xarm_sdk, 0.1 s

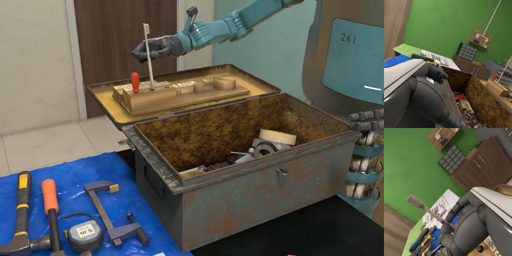R 566 -338 1035, 74 67 -8, 65 -74 -15, 0, tips 18 37 106, 19 53 107, 7 45 62. L 377 159 1005, 1 -92 -39, -99 4 -12, 96, tips 15 12 123, 21 -106 124, 4 -106 125. Base. Camera 1090 452 1321, -58 -68 -45, -77 64 2
right.set_servo_cartesian([566.2, -337.5, 1035.3, -118.8, -80.3, -19.5])
right.set_gripper_position(0)
right.move_thumb(18.1, 36.5, 106.1)
right.move_index(19.0, 53.4, 107.1)
right.move_middle(6.6, 45.2, 62.2)
left.set_servo_cartesian([376.9, 159.1, 1004.6, -163.1, -65.6, -107.8])
left.set_gripper_position(850)
left.move_thumb(15.1, 11.9, 123.1)
left.move_index(21.2, -105.6, 124.3)
left.move_middle(4.1, -106.2, 125.3)
base.move(0.0, 0.0, 0.0)

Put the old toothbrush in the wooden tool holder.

right.set_servo_cartesian([566.9, -337.2, 1029.2, -121.0, -80.9, -16.7])
right.move_thumb(19.2, 43.3, 102.2)
right.move_index(19.0, 50.3, 105.9)
base.move(0.0, -0.1, 0.0)
